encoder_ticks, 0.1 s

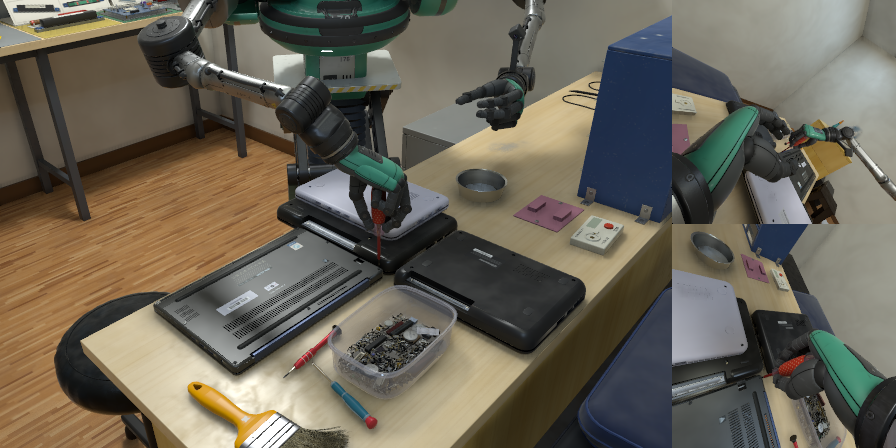R joints 80 23 -77 68 99 -60 -50, 580 4 106, 5 1 -100, 8 100 1, 10, tips 16 33 124, 24 57 125, 6 58 125, -10 43 56, -22 41 51. L joints -66 58 31 138 41 22 95, 363 211 207, 37 -93 -2, -93 -36 -3, 42, tips 15 -18 124, 23 -75 126, 6 -75 125, -10 -40 66, -21 -39 60. Torso joints 228. Base. Camera 1373 -137 584, -85 8 -51, 11 99 -2
2963,2307,1170,2820,3171,1360,1479,10,16,33,124,24,57,125,6,58,125,-10,43,56,-22,41,51,1296,2714,2403,3613,2513,2299,3128,42,15,-18,124,23,-75,126,6,-75,125,-10,-40,66,-21,-39,60,228,0,0,2048

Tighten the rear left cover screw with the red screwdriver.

2967,2229,1203,2672,3242,1230,1236,1,17,48,120,23,51,123,6,51,122,-10,44,56,-22,41,52,1295,2713,2404,3614,2512,2299,3128,42,15,-18,125,23,-75,126,6,-75,125,-10,-41,66,-21,-39,60,228,0,0,2048
